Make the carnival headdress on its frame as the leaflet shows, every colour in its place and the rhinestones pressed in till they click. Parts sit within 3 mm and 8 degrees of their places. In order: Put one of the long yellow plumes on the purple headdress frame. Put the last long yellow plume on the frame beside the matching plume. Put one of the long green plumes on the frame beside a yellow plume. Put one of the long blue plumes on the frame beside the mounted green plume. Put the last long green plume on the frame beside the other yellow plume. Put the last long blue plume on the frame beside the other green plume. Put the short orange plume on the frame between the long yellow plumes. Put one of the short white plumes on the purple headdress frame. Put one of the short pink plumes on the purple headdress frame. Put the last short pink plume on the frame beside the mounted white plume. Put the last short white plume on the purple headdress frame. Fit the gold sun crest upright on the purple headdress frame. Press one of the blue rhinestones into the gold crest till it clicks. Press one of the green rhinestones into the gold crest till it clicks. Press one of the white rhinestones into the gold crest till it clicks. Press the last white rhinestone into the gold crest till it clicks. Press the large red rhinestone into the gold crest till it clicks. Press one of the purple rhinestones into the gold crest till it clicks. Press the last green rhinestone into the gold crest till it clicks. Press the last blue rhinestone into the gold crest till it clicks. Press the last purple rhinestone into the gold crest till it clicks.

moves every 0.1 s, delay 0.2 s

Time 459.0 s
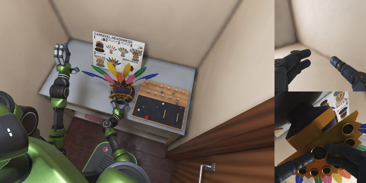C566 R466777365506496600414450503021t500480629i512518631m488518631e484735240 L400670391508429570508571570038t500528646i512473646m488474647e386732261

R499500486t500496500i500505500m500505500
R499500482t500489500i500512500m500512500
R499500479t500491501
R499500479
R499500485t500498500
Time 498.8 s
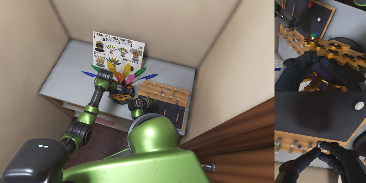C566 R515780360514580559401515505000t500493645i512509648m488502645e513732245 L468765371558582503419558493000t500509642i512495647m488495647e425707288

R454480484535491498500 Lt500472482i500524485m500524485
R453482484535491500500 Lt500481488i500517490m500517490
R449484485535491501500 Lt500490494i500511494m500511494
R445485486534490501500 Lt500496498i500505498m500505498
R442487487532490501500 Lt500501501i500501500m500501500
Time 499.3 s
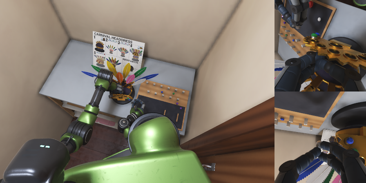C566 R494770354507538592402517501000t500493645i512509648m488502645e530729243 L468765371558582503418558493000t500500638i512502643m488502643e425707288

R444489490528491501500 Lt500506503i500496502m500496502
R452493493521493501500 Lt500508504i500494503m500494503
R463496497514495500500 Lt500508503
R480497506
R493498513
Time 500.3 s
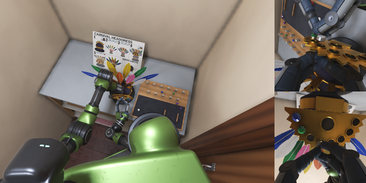C566 R470765355495498600402517495000t500493645i512509648m488502645e522733257 L468766371557582503418558493000t500500638i512501643m488501643e425707288

R499499499500499500500 L499499498t500496498i500505498m500505498
R498499500502497500500 L499499496t500502501i500500501m500501501
R498499501504495499500 L498499494t500507503i500496502m500496502
R498499502 L499499494t500509504i500494503m500494503
R499499502 L499499495
R499499503
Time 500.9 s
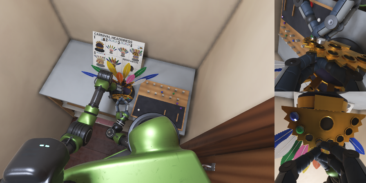C566 R469765356490495599402518491000t500493645i512509648m488502645e523733257 L468765370558582503418558493000t500503640i512499645m488499645e424709287

R500499503
Lt500489495i500508496m500510495
R500499501 Lt500476486i500518489m500520488
Lt500472481i500524485m500524485
Lt500482488i500518489m500517490
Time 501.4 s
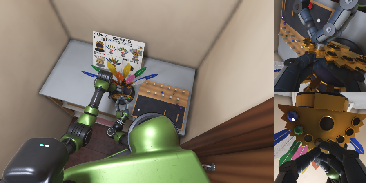C566 R469765357490494599402519491000t500493645i512509648m488502645e522733256 L468765369558582503419558493000t500505641i512498646m488499645e424709286

Lt500491494i500512493m500511494
Lt500497498i500507496m500505497
Lt500502501i500502499m500501500
Rt500512494i500486494m500495497 Lt500507504i500497502m500496503
R500499501500498500500t500522487i500478489m500487493 Lt500510504i500496502m500494503
R501499503499497500500t500531478i500470482m500479487 L499500496i500496502
R501499504499497500500 L499500495
R501499505500498500500 L500500493t500497499i500502499m500503499
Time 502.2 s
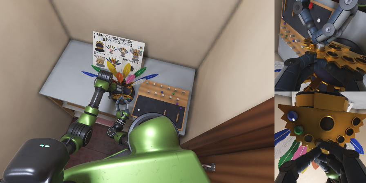C566 R470765357488495599402519489000t500494644i512509648m488498643e523733256 L467765369558582503419558493000t500507641i512497646m488497646e424709286

R500499506 L500500492t500482491i500513493m500515492
R500499506m500484489 Lt500472482i500523485m500524485
Lt500475484i500523485m500522486
Lt500480487
R499500503 L499501495t500482489i500522486
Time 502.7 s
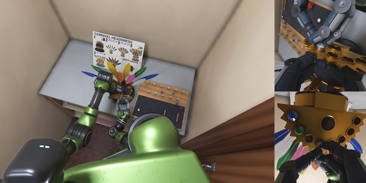C566 R470764358486495599403518487000t500495643i512511648m488497642e523733255 L468765369558582504419558493000t500499637i512499645m488502643e424709286

R498500501 L499500497
R499500500 L499500499
R499500499 L498500500t500482488i500522486
Li500522486m500520488
hold
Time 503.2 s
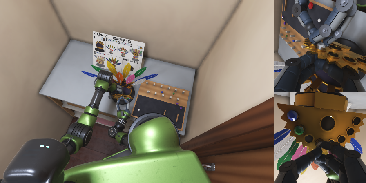C566 R470764358486495599403518487000t500495643i512511648m488497642e523733255 L468765369558582503419558493000t500497638i512500645m488502643e424709286

Lt500482488
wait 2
R499500499t500526483i500471484m500488492 Lt500484489i500520488m500518489
Rt500510493i500486492m500501499 Lt500489493i500515491m500514492
R498500498t500491500i500503497m500517503 Lt500494496i500511494m500509495
R498500497t500484502i500510499m500521504 Lt500499500i500506497m500504498
R498500493500502500500t500483503i500512500 Lt500505503i500501500m500500501
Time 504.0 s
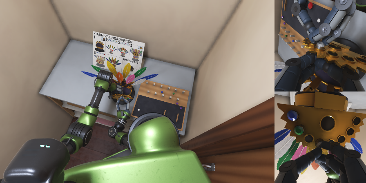C566 R470765358486495599403518487000t500494643i512510647m488500643e523733255 L468765369558582503418558493000t500497638i512500645m488502644e424709286

R498500489501504500500t500490502i500508501 Lt500510505i500496502m500495503
R498500484t500497501
R499501480500502500500 Lt500509503
R502502484494501499500
R507505490486502498500 Lm500496501
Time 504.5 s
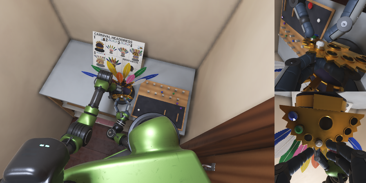C566 R469765354490494599402518491024t500478646i512520646m488519647e524733257 L467765369557582503418558493000t500501640i512499646m488499646e424709286

R512508496475503497500 Li500497501
R516513497467503496500
R520517498462503496500
R521519498461502497500 Lt500495498i500504498m500505498
R522521499460502498500 Lt500482491i500514492m500515492
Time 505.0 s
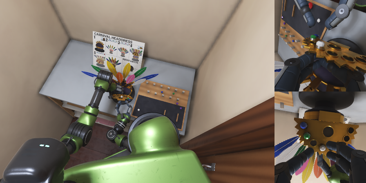C566 R473769351493520598402519489024t500479646i512520646m488519647e530731254 L467766369558582503418558493000t500508642i512497647m488496647e424709286

R523522500460501499500 Lt500472482i500523485m500524485
R524522501460501500500 Lt500477485i500521487m500521487
R525521501460500501500 Lt500486491i500515492m500514492
R527520502460499502500 Lt500493496i500509496m500508496
R528519503460498502500 Lt500498499i500505498m500504498
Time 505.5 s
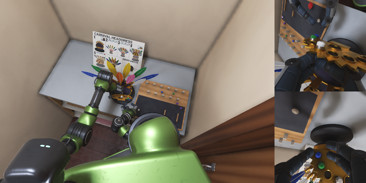C566 R485781350496577564402511481024t500479646i512520646m488519647e523731246 L468765369558582503419558493000t500499639i512501644m488501644e424709286

R527516503463498502500 Lt500503502i500500501m500499501
R525513504466498502500 Lt500509504i500495502m500495503
R521509503473498501500 Lt500508503m500495502
R517507502479499501500
R510512500
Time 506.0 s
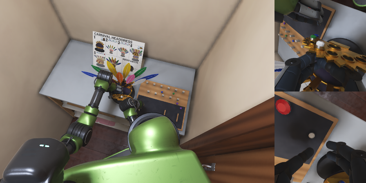C566 R496789351492599512403495477024t500479646i512520646m488519647e509735259 L467766370558582503418558493000t500503640i512499646m488499646e424709286

R504516499495500500500 Lt500496498i500504498m500504498
R500513498 Lt500482491i500515492m500515492
R499507498 Lt500472482i500523485m500524485
Lt500477485i500521487m500520487
Lt500486491i500514492m500514492
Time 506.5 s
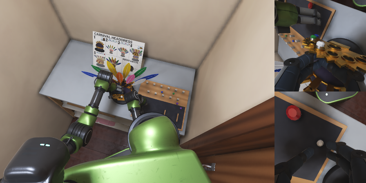C566 R500795351491600498403491477024t500479646i512520646m488519647e507735264 L468765369558582503418558493000t500502640i512499645m488500645e424709286

Lt500493496i500509496m500508496
Rt500505500i500497500m500496500 Lt500498499i500504498m500503499
R499504499t500506500i500496500m500495500 Lt500504502i500500501m500499501
R498508500500500499500t500506500i500496500m500495500 Lt500509504i500495503m500494503
R498508500t500506500i500496500m500495500
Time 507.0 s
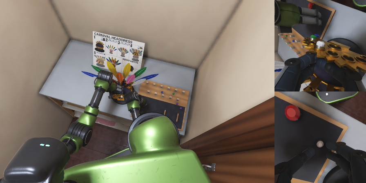C566 R500796351491600498403491477018t500482646i512518646m488517647e507735264 L467765370558582503418558493000t500502639i512500645m488500645e424709286

R499505500t500506500i500496500m500495500
Rt500506500i500496500m500495500
Rt500506500i500496500m500495500 Lt500496498i500503498m500504498
Rt500505500i500496500m500495500 Lt500482491i500514492m500515492
Ri500495500m500495500 Lt500472482i500523485m500524485
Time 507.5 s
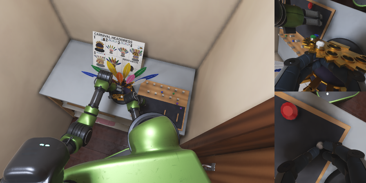C566 R499798352492600498403492477003t500491646i512513646m488510647e507735265 L467766370558582503418558493000t500508642i512497646m488496646e424709286

Rt500502498i500499499m500499499 Lt500476484i500521487m500520487
Rt500506497i500496498m500497498 Lt500486491i500514492m500514492
Ri500497498 Lt500493496i500509496m500508496
Rt500505498i500496499 Lt500498499i500504498m500503499
Rt500506498i500495498m500497499 Lt500504502i500500501m500499501
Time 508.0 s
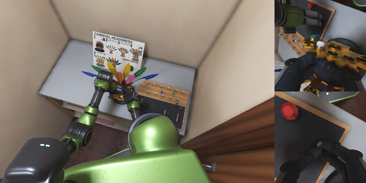C566 R499798352492600498403492477000t500495645i512512646m488505646e507735265 L468766370558582503419558493000t500500639i512501644m488501644e424709286

Rt500503499i500496499m500499500 Lt500509504i500495503m500494503
hold
hold
R499499498 L498499501
R499497498 L494499504t500496498i500503498m500504498
